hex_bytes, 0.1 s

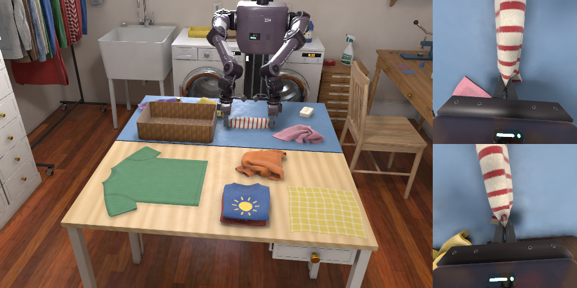R 53 851 1623, 0 100 0, -10 0 -100, 4. L 280 851 1610, 0 100 0, 9 0 100, 4. Base. Camera 870, 0 51 86, 100 0 0

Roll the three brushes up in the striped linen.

801825802800800800F648247DB7F58187F8809F6C800800800
